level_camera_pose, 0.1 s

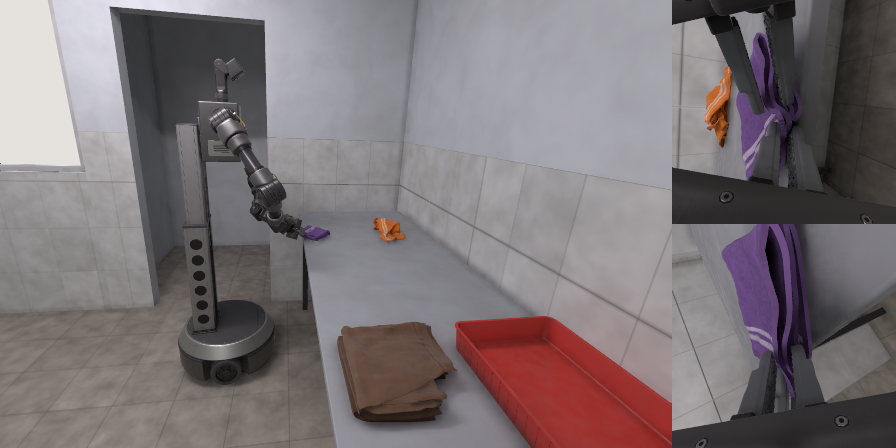R -167 603 1724, 40 47 78, -22 88 -42, 17. L -187 614 1760, 90 41 -14, -40 91 6, 9. Base. Camera 638, 1 30 95, 100 -4 0
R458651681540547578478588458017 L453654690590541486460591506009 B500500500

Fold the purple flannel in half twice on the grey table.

R458651681540547579478588459020 L453654690590541486460591507004
